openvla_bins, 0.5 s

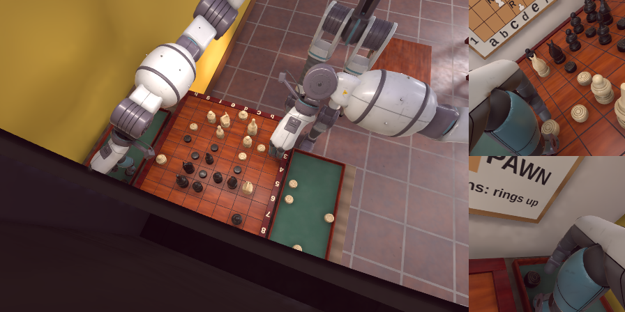R -381 64 747, -10 44 89, -85 42 -30, 20, tips 21 30 153, 23 86 155, 8 55 93. L 144 -25 742, 1 38 93, 50 -80 33, 12, tips 21 -35 154, 23 -79 155, 9 -54 86. Base. Camera 754, -1 -38 -93

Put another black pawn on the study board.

113 123 130 128 128 128 42 128 128 128 128 128 128 128 128 128 128 128 128 128 128 128 0 128 128 128 128 128 128 128 128 128 128 128 128
